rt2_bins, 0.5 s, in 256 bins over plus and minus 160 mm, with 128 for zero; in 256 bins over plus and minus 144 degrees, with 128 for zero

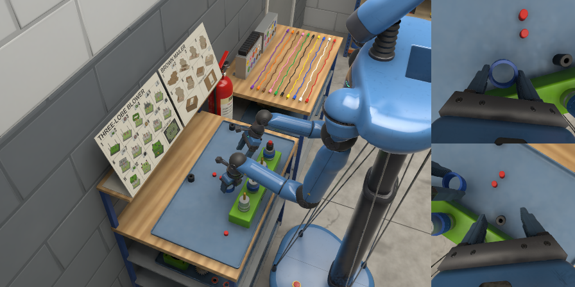R 493 -43 128, 32 28 -91, 67 -74 0, 72. L 491 128 78, 22 -11 -97, -44 -90 0, 58. Base. Camera 41 1214 1557, 30 -63 -71, -91 -41 -2

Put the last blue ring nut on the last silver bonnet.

0 128 128 128 128 128 128 59 95 153 202 128 128 132 114 128 128 128
